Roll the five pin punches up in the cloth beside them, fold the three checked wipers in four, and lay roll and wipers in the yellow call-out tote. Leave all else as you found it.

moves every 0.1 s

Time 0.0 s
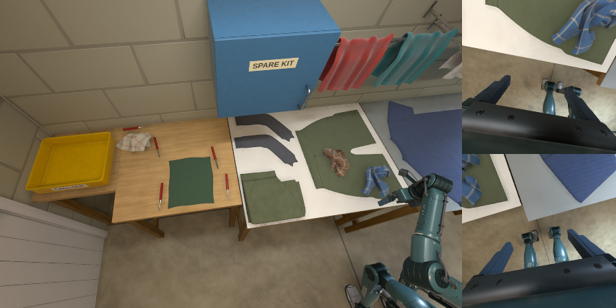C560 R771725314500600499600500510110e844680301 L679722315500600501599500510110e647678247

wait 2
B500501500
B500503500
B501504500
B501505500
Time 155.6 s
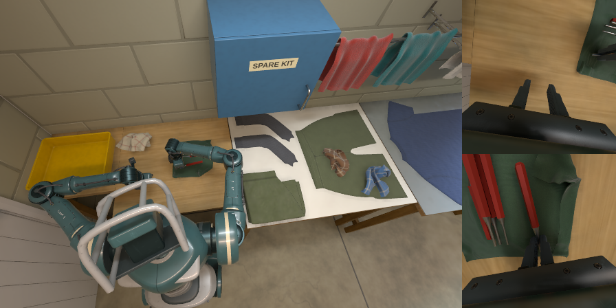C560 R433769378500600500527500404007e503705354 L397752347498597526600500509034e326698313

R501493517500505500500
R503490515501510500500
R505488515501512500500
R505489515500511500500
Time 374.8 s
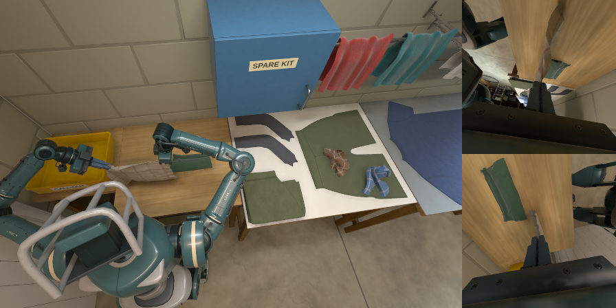C560 R432709352483598499509500400002e511676337 L371709347567574506491500600002e288695291

R503509477498500500500 L502509477498500500500
R503511477496500499500 L503511476496500500500
R502511476495500499500e505501497 L502512476495500500500
R502511476495500500500 L502511476495500500500
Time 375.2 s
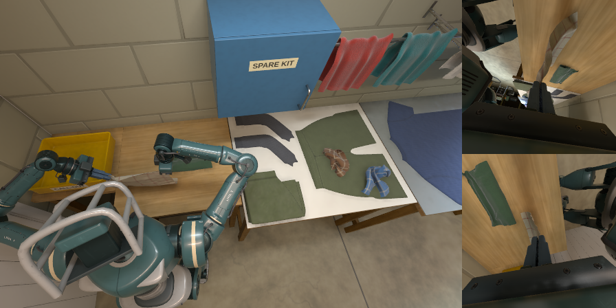C560 R433713342483598493509495401002e514677336 L372713337567574502490506599002e286697284

R503511476495500500500 L503511476495500499500
R503512477495500499500 L503511477495500499500
R502514479494500499500 L502514479494500500500
R502518481493500499500 L501517481493500500500
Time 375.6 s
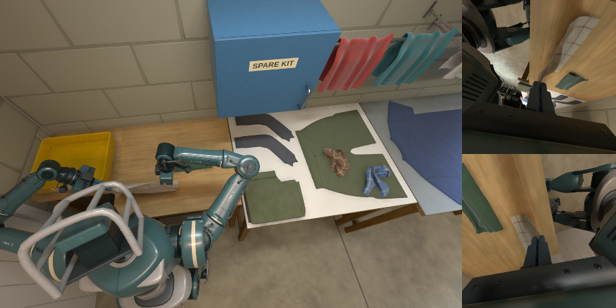C560 R434719332484598485509487401002e516679335 L373719327567574496490514599002e284699278

R502519483492500499500 L501519482492500499500
R502519483492500499500 L502519483492500499500
R502519483492500499500 L502518483492500499500
R502519484492500500500 L501519483492500499500
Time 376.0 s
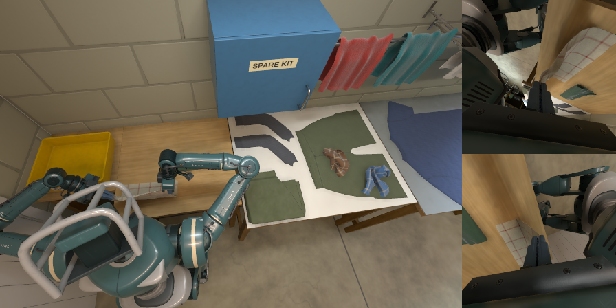C560 R434727325485596475509476403002e517685336 L373727320568572489490524597002e283701274

R501519488493500500500 L501520488493500499500
R500521492493500499500e502509502 L501520493493500500500
R501522495493500499500e500510502 L500521494493500500500
R501519495493500499500 L500520495494500499500
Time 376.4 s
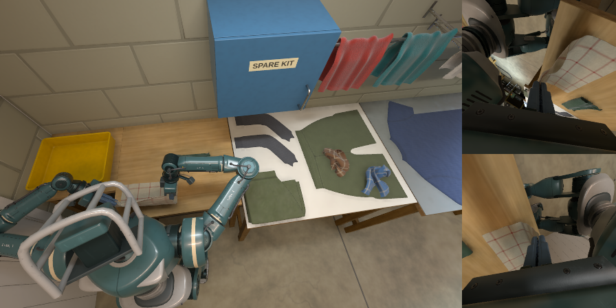C560 R435737321486592464509465407002e517689337 L374737315569569480491536593002e283703272

R501512497 L500512497496500499500
L500503499
R500500500
L500500500
hold
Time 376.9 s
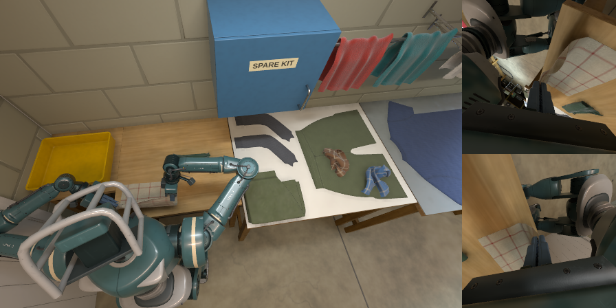C560 R435739321486591462509463408002e517692338 L374739315570569479491538592002e283703272

hold
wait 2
R498507510498499497500 L498506510499501501500
R496513520496498494500 L496513520498501502500
R495516525495497493500 L495516525497501502500
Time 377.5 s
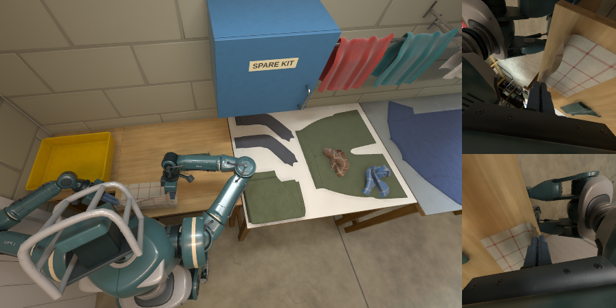C560 R434742325491591459508460409002e514693340 L373742319568569477491539592002e284704277

R495516524496497494500 L495515524497501502500e504501523
R495517524496499496500 L495517524497502503500
R495520525495500498500 L495519526498502505500
R494521526495500499500 L495521526497502506500
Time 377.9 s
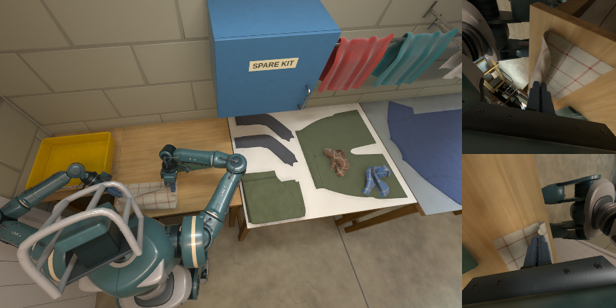C560 R432749336498588452508452412002e506698345 L371749330564571472492542590002e287705288

R494521525495500500500 L495521526497502505500
R495521523495500500500 L495520523498502504500
R496520520496500500500 L496520520499502504500
R496519519497500499500 L496520519499502505500
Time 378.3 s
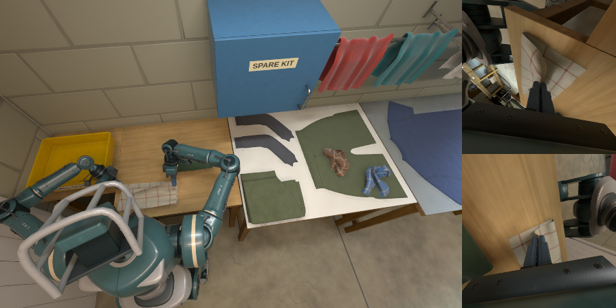C560 R430759346498584446508446416002e500704347 L369759340559574468492545589002e291708298

R497520519497500499500 L496519518498502504500
R497521517498500500500 L496520516498501503500
R498520513498500500500 L497519513498501502500e509504514
R499512507 L499511507
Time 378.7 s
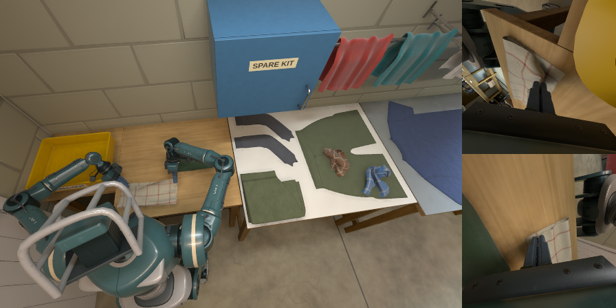C560 R428767353498582442508443419002e494709349 L368767347554576464492547588002e296711306

R500504502 L500503503
hold
hold
hold
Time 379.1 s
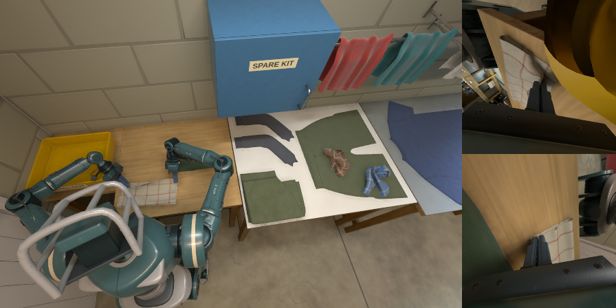C560 R428769353498582442508443419002e494710349 L368768348554576464492547588002e296711307

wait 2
R500500500500500500510 L500500499500500500510
R500499499500500500520 L500500499500500500522
L500500499
R500499499500500500510 L499500500500500501500
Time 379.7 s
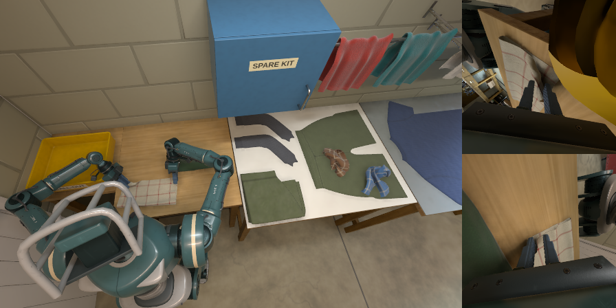C560 R428768353498582442508443418018e494710349 L368768348554576464492547588020e296711306

R500498503 L496499504502501503500
R500496507 L494498509503503505500
R500495509 L492497512504503507500
R501494509501500500504 L492497512504503507505
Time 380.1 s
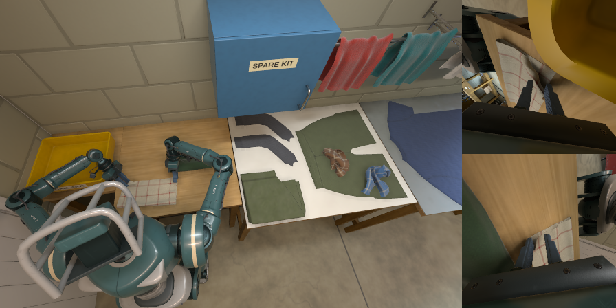C560 R429767356498582442508443419023e493709349 L365767351547581466491543590024e297709308

R504486508508499499500 L495492508506503508500
R508477507514498498503 L498488505508503509504
R511473507517498498500e515470496 L500485504508503510500
R513474507517498498500e517472494 L500485505508503510503e501485505
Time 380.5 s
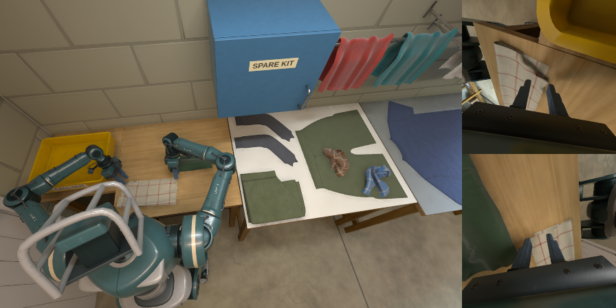C560 R432758359502590457508457410030e497700348 L364763354535590473491532594033e298705310

R520478501514499499500e525479490 L499484505508503510500
R528482495511500500500 L500485504508503509503
R533485493509500501500 L505491499507509506500
R533485493509500501503 L510497495505516502503
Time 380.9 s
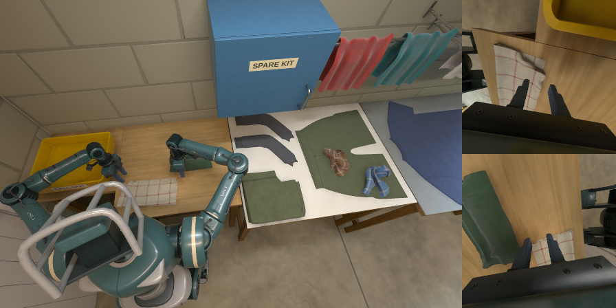C560 R443750358502597475509475404030e511693342 L365757355522596482495520598039e299699312

R533484492509500501500 L512500493503518500500
R533484492508500500500 L512500492503518500504
R533484493508500500500 L512499492504519501500
R533484493509500501500 L512499493504518501503
